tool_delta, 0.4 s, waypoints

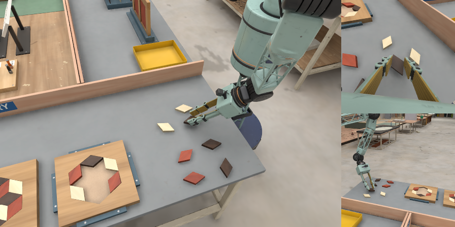R 155 875 729, -66 73 15, 23 0 97, 46. Base. Camera 928, 4 76 65, 100 -5 0

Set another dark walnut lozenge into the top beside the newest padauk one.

R594370516501499500491 B500500500
